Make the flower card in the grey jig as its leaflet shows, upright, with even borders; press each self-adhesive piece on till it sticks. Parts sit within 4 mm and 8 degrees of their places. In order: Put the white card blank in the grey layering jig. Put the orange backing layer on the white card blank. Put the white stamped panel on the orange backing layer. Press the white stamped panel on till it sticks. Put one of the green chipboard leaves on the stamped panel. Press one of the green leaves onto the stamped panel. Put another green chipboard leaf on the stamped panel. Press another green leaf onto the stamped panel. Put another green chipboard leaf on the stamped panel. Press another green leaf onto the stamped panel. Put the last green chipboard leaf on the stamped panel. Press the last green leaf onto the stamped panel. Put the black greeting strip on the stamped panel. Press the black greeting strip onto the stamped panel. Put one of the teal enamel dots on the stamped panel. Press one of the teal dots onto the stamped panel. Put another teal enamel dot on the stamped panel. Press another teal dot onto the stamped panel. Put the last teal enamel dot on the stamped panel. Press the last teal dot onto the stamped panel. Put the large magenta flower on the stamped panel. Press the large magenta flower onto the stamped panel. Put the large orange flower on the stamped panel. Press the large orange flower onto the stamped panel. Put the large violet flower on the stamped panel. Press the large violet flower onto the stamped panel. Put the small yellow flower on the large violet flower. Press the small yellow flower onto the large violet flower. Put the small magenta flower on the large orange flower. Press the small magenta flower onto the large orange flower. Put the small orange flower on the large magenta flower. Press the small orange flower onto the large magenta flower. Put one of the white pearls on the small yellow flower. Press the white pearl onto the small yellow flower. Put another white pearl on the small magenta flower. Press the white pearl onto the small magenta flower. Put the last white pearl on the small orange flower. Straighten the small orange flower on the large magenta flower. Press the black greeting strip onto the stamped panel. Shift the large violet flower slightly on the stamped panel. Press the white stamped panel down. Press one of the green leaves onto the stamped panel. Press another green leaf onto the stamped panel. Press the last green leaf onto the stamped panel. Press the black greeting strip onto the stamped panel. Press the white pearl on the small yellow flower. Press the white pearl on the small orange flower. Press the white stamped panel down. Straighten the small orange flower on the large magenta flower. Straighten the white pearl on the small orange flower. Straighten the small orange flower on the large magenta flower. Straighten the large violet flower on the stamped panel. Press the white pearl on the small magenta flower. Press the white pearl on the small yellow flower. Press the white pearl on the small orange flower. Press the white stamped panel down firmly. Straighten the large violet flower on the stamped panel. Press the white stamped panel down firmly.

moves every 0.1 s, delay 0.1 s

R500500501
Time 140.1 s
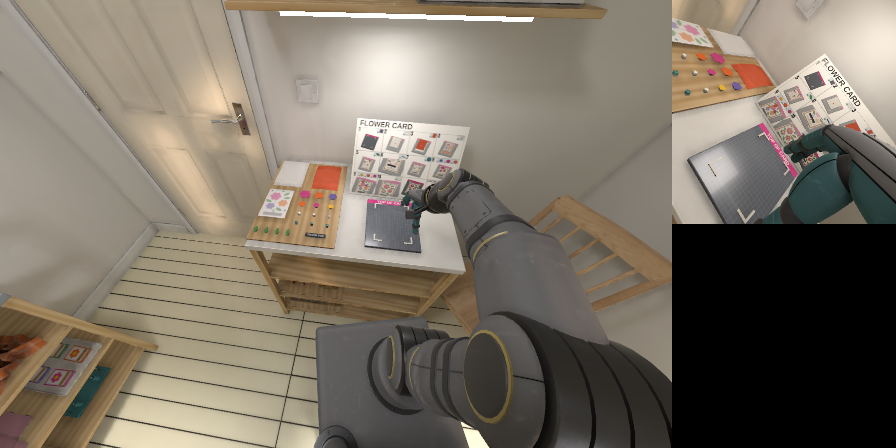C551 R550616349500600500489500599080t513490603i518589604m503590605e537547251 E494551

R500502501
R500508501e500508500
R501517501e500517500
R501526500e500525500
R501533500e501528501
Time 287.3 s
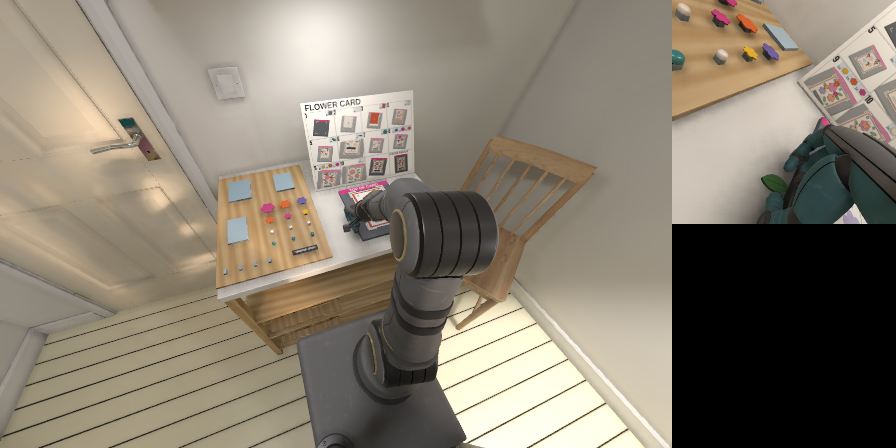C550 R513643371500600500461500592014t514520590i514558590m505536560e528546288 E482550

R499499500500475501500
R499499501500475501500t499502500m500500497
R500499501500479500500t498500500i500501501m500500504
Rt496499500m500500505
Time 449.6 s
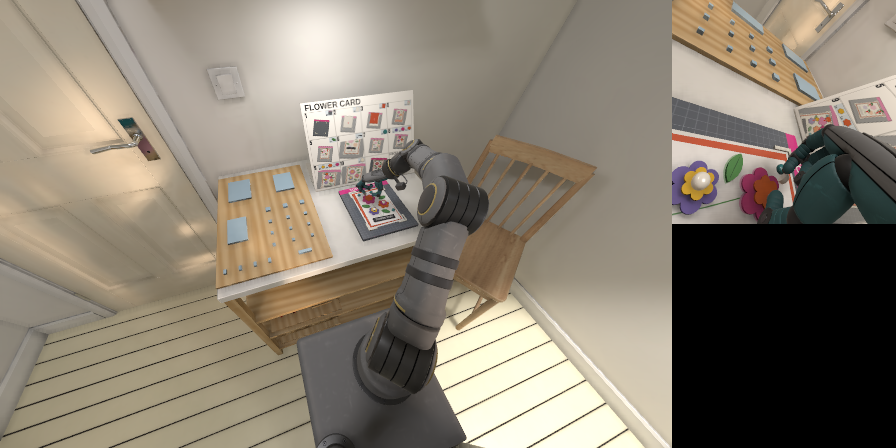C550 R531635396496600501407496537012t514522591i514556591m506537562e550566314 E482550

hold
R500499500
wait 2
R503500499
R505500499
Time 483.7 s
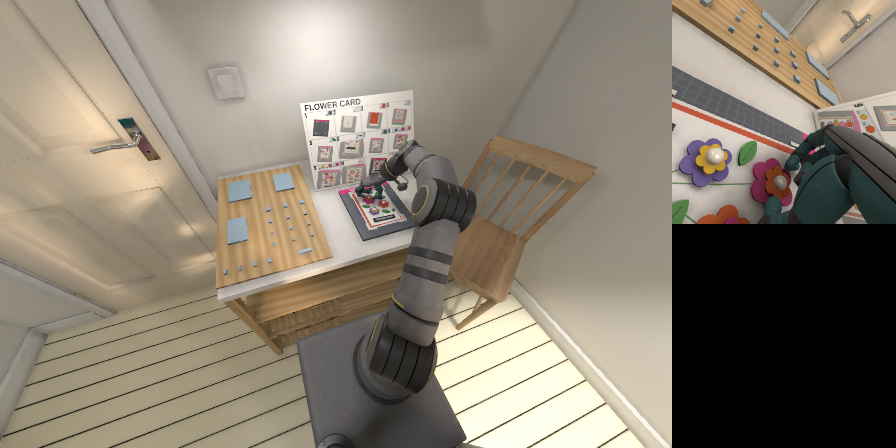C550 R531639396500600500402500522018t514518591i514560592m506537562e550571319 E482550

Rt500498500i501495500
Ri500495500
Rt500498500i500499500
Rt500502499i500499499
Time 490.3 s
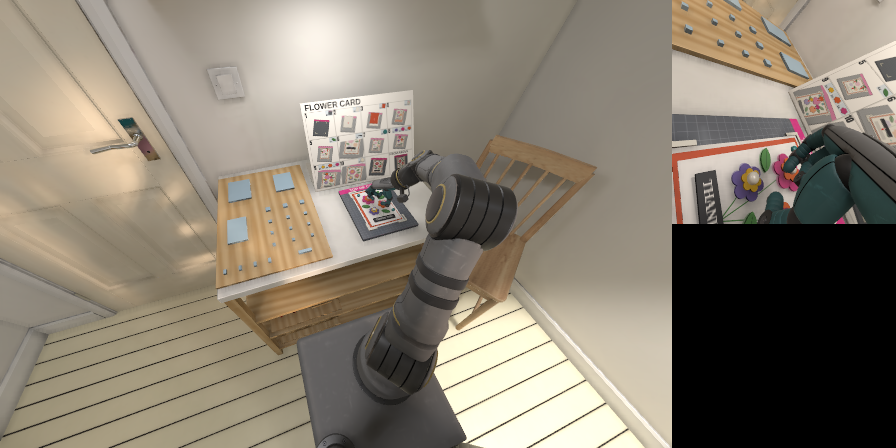C550 R537633384500600500422500562014t514521590i514558591m505537562e546554300 E482550

R508500485500525500500i500501500
R508500485500524500500
R509501486500524500500
R508502486499524500500
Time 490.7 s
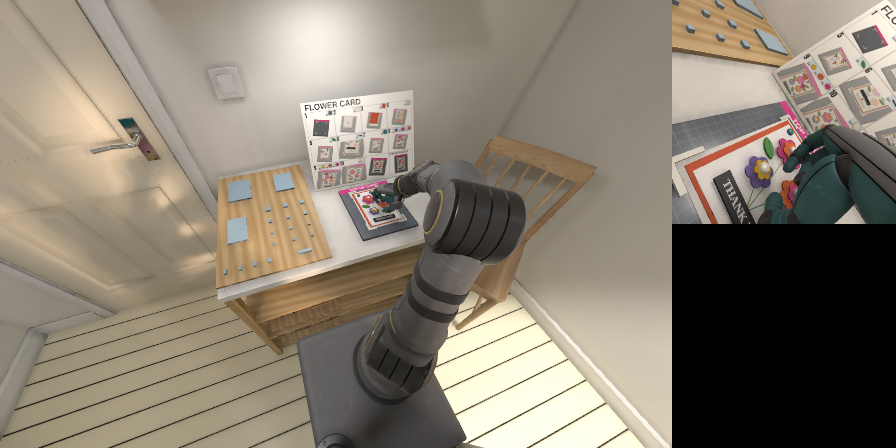C550 R540633379500600501444500583014t514521591i514558592m505537562e542550292 E482550

R508504486500524500500t500500499
R506510488500520500500
R505515491500515500500
R504514495500509500500
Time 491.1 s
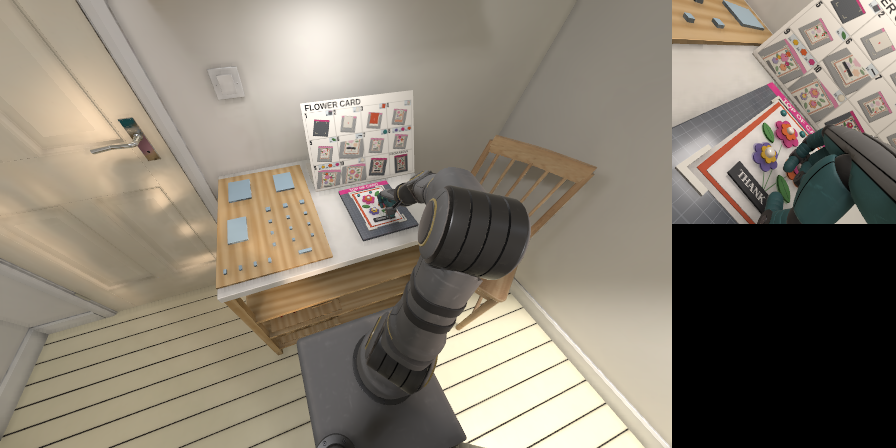C550 R541634377500600501466500594014t514521590i514558592m505537562e536546289 E482550

hold
R501504499
hold
hold
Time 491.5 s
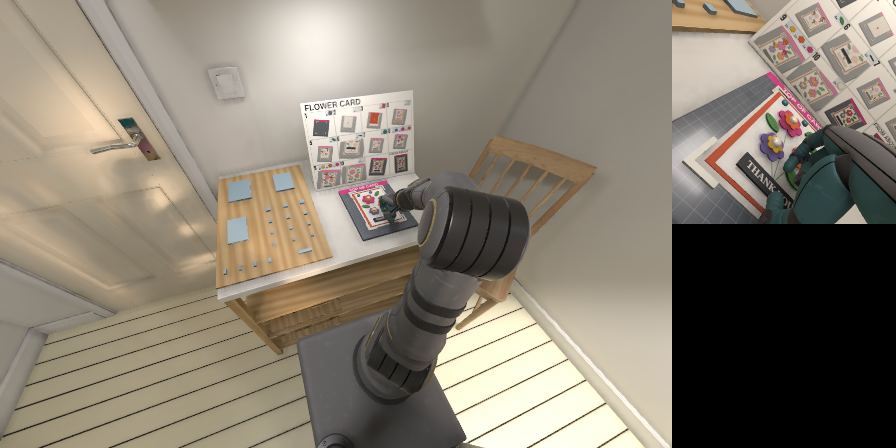C550 R543638374500600500471500596014t514521590i514558592m505537562e538547286 E482550

hold
R499505500
R499509500t500502500i500497500
R499509500t501504500i501495500
hold
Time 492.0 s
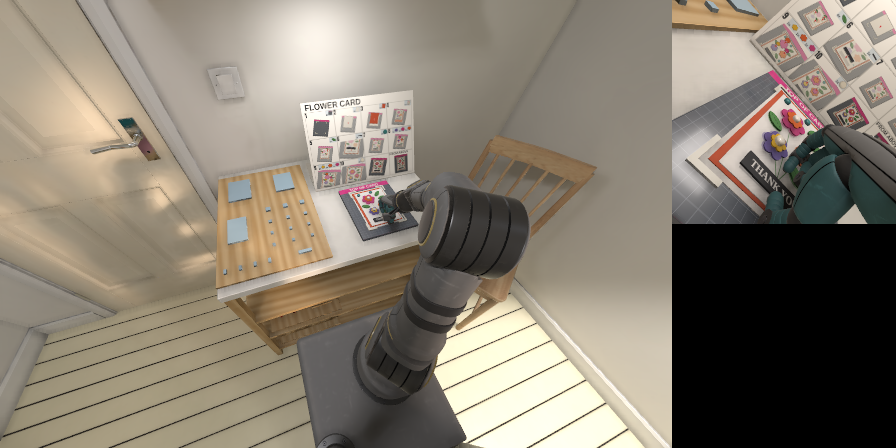C550 R543639374500600500471500596013t514521590i514557592m505537562e538547287 E482550

Rt501504500i501495500
Ri500495500
Ri500495500
Rt500502500i500495500
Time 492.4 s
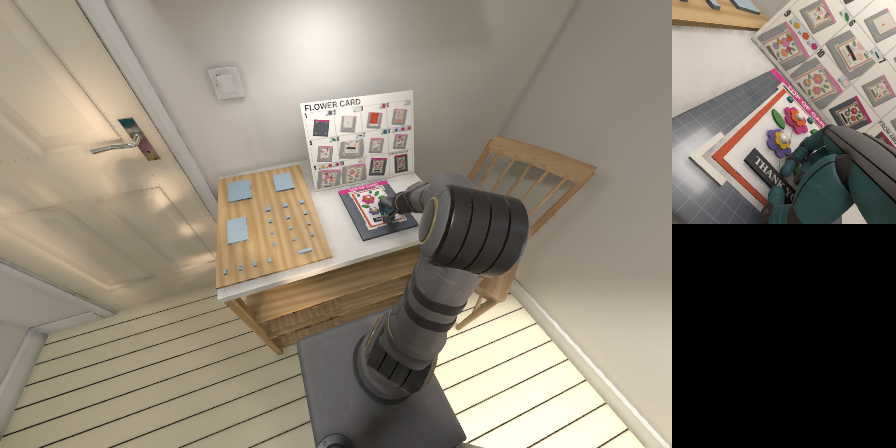C550 R543640373500600500471500596006t515526590i515551592m505537562e538548287 E482550

Rt500499500i500499500
Rt500502499i501497498m500500498
Rt500502498m500500497
Rt500504498i501496498
R500499500m500500497
R500498501m500500497
R500497501
R500497501m500500497
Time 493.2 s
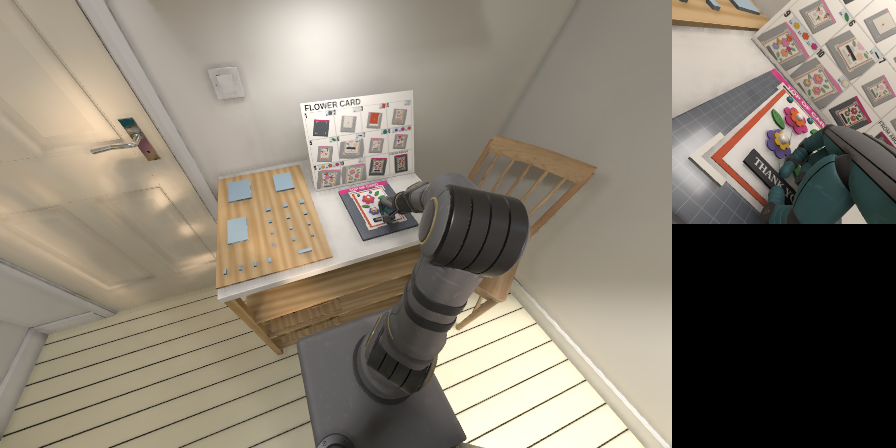C550 R543640373500600500471500596005t515525590i516550592m506537558e538548287 E482550

hold
hold
Rm500501498
hold
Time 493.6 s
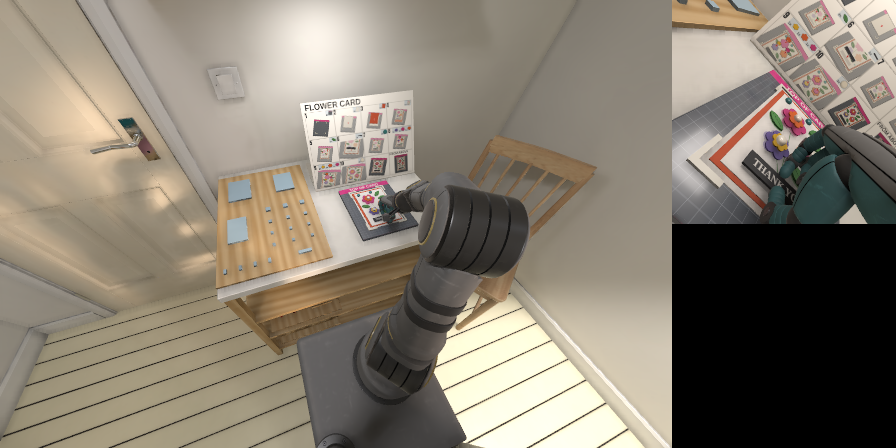C550 R543639374500600500471500596005t515526590i516550592m506537555e538547287 E482550

hold
R501501500
R501502500500498500500t500503499i500497499
R501503500t500501500i500499500
R501502500t500499500i500501500
Rt500498500i500502500
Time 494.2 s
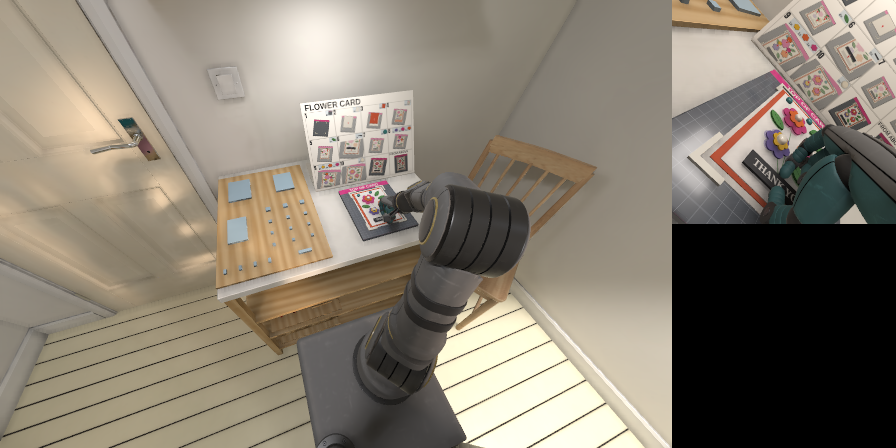C550 R543640373500600500470500595006t514525590i515550592m506538554e539548287 E482550

Rt500497500i500503500
Rt499495500i499507500m500499503
Rt500497500m500499505
Rt500499500m500500505
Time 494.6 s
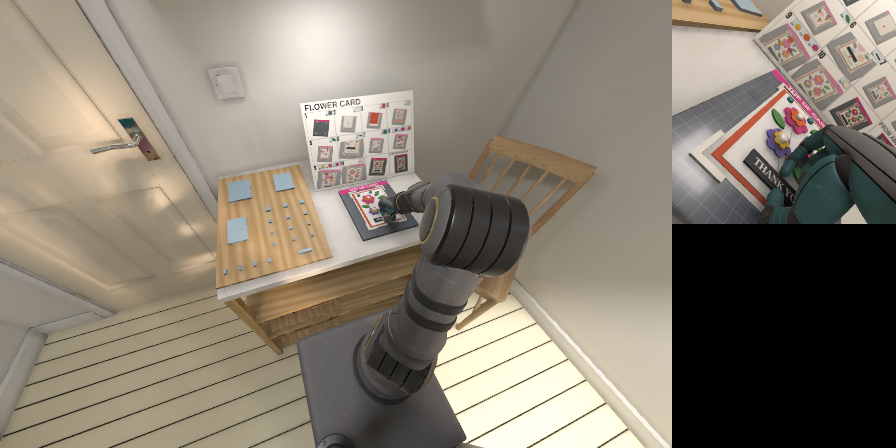C550 R543640373500600500470500595010t514522590i515553592m506538554e539548287 E482550

R500499500m500500505
R500494500m500500504
R500489501
R499483503
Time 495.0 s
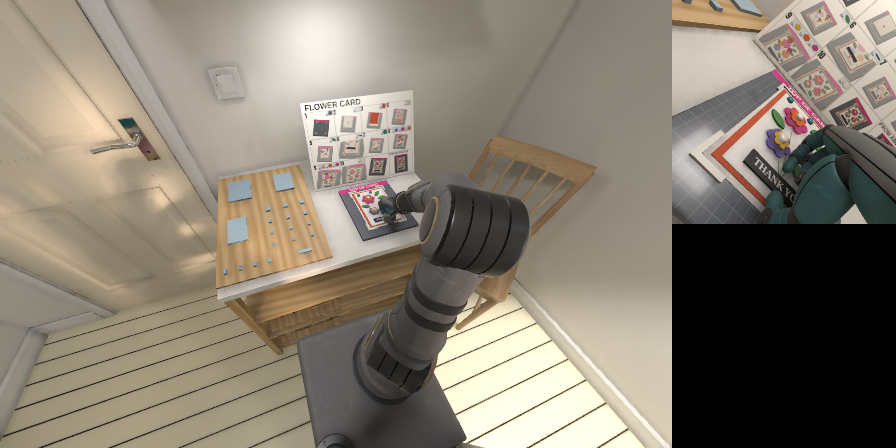C550 R543640373500600500470500595013t514521590i514557592m506537561e539548287 E482550

R498479506
R497475509
R497474511
R497480509
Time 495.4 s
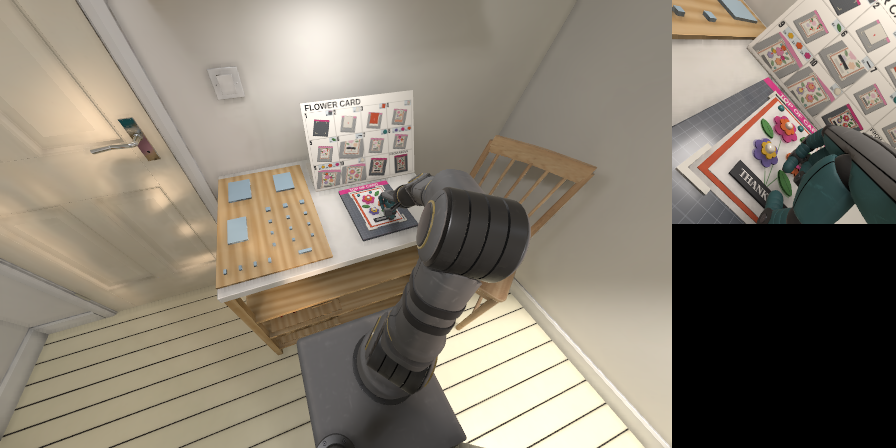C550 R543634375500600501470499595013t514521590i514557592m506537562e537547285 E482550

hold
hold
hold
hold
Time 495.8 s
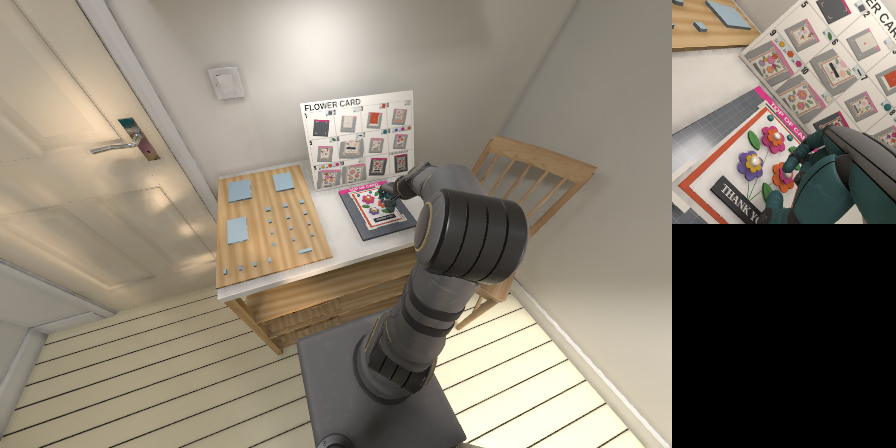C550 R542629377500600500470500595013t514521590i514557592m506537562e536547285 E482550

hold
Rt503501501i499503501m500500501
Rt521512502i499514507m499499513
Rt537528496i501536506m498524538
Rt538543484i504553493m498568537
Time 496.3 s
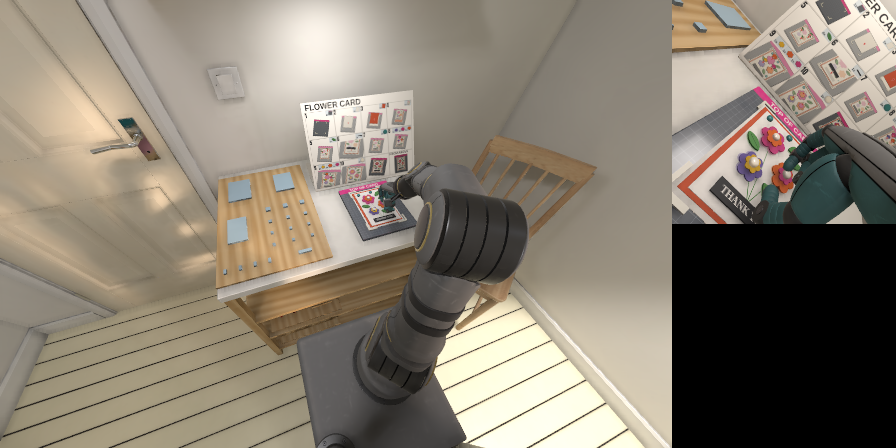C550 R542629377500600500470500595013t519523592i514561594m505536565e536547285 E482550

Rt521550473i506544487m499586514
Rt498544472i507528484m500568491
Rt491527482i506511491m501532484
Rt493511493i503502499m500508493
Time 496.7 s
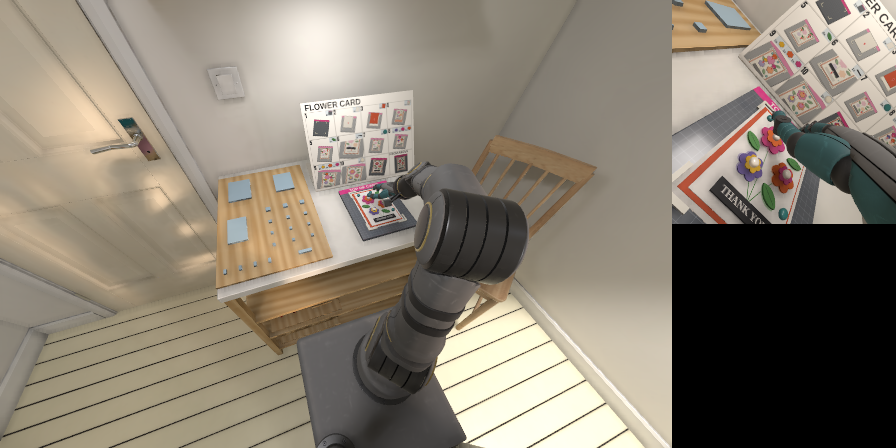C550 R542629377500600500470500595026t555579566i520616586m503620594e536547285 E482550

Rt497496504i496482515m500485509
Rt495482510i492454524m499444513
Rt485470510i493432519m501419487
Rt474462502i497441508m502432465
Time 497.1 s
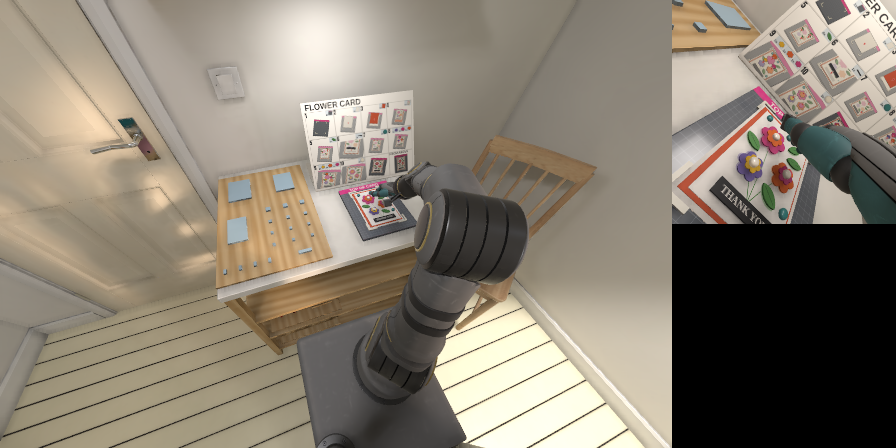C550 R542629377500600500470500595011t548580569i517602598m503605602e536547285 E482550

Rt475467496i500465499m503465462
Rt482479495
Rt492490498i500496499m500498493
Rt497498498i500496499m500500495
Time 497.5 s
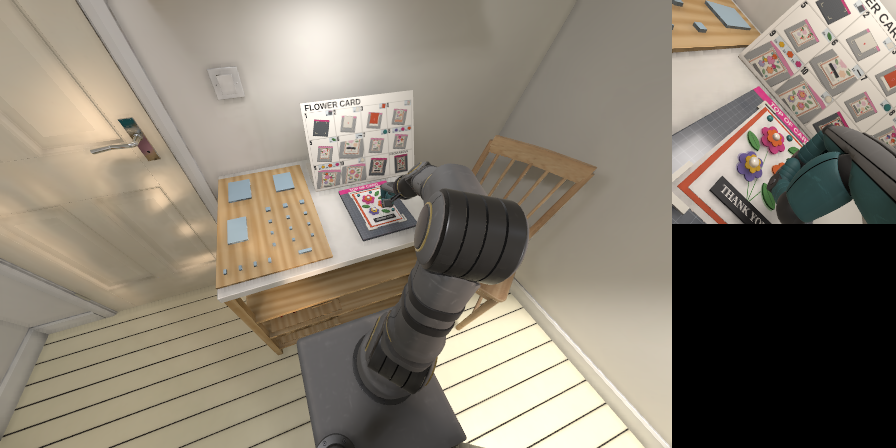C550 R542629377500600500470500595000t523541571i514545606m505537567e536547285 E482550

R500503501500497500500t499499499
R500510503502492501500t499499499
R499516504503488502500i500498499
R499520505504485502500t499499499
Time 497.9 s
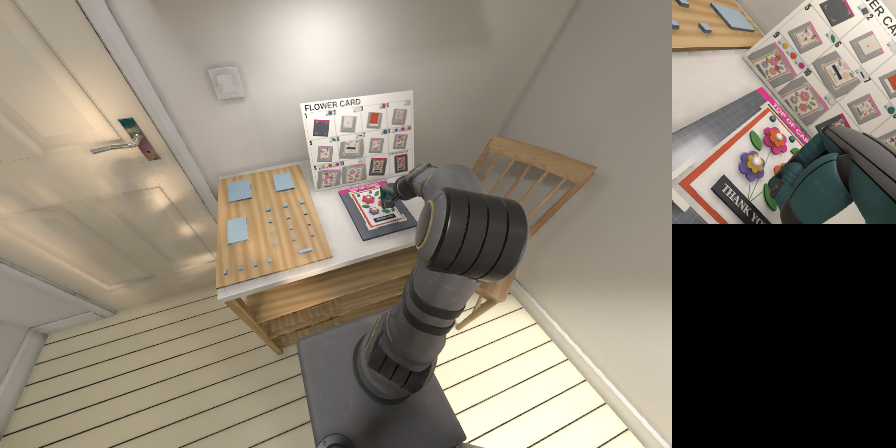C550 R540630380500600501465499594000t519538569i514541605m505537562e535546288 E482550

R499517504504486502500
R500511503t499500499
Ri500499500
Ri500498500
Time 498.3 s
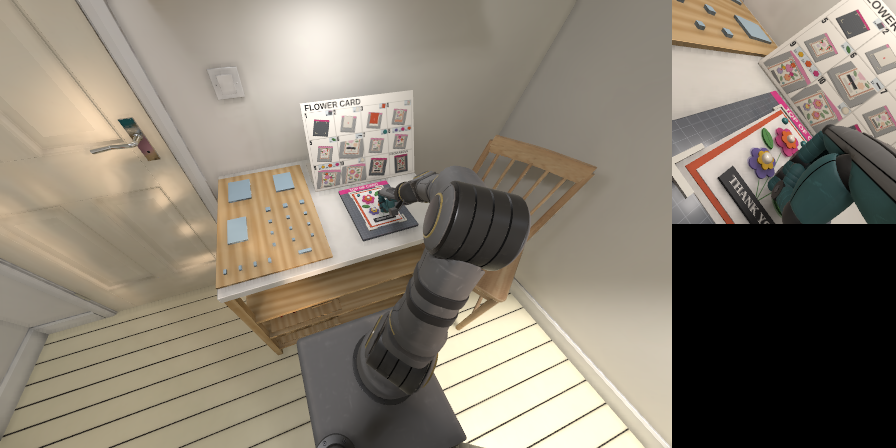C550 R542635378497600505454495588000t518537568i515540604m505537562e541549290 E482550

Ri500499500
Ri500501500
hold
R499502501
R498504504
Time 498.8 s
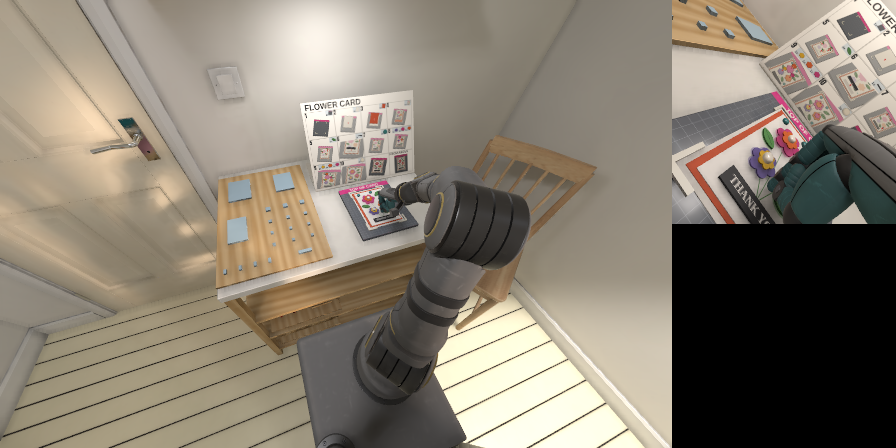C550 R542636378497600505453494588000t518537568i515539604m505537562e541549290 E482550

R497505505i500501500
R497504505
R497502503i500501500
R497501502i500501500
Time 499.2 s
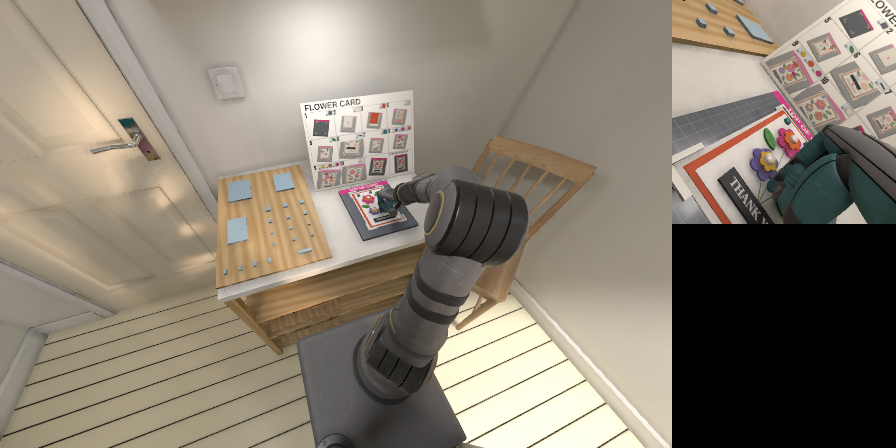C550 R541637379497600505453494588000t518537567i515538604m505537562e542549292 E482550

R497500502
R497500501i499502501
R497500501i499503501
Ri499504501
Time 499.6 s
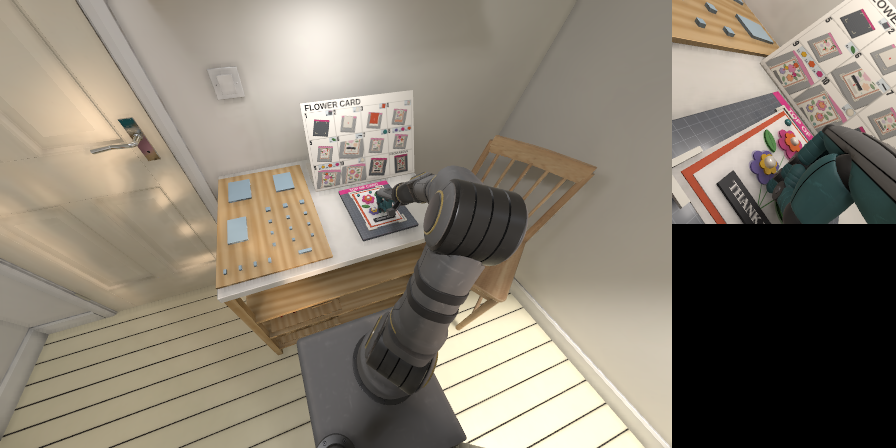C550 R540637380497600505453494588000t518537567i515537604m505537562e542550292 E482550

Ri500502501
hold
Ri499503501
Ri499504501
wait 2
R498500501i499506502
Ri499507502
R497500500i499505502
Ri499506502
